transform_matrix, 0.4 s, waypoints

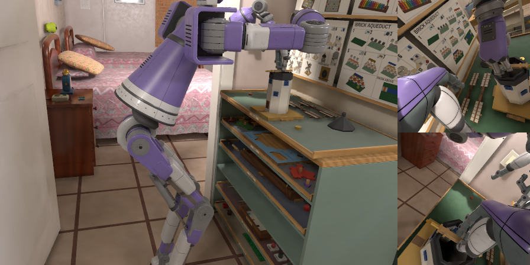R 485 62 1024, 2 -15 -99, 3 99 -15, 4, tips 15 36 124, 25 56 126, 5 56 125, -10 43 56. L 532 218 1085, 0 0 -100, -70 71 0, 96, tips 15 11 124, 24 -104 125, 6 -104 125, -10 -40 66. Base. Camera -307 -1200 1235, 30 89 -35, 95 -30 5
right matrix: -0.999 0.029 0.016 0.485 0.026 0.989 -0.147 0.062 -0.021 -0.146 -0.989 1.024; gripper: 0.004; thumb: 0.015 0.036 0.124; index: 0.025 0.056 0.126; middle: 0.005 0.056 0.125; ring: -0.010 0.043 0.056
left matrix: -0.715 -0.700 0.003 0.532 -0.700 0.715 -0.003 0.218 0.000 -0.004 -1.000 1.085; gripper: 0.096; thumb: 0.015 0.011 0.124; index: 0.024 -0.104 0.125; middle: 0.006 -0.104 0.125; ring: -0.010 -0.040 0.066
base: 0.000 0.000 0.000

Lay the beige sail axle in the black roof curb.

right matrix: -0.999 0.029 0.016 0.484 0.029 0.999 0.014 0.060 -0.016 0.014 -1.000 1.019; gripper: 0.000; thumb: 0.018 0.058 0.116; index: 0.022 0.045 0.122; middle: 0.005 0.045 0.119
left ring: -0.010 -0.040 0.065
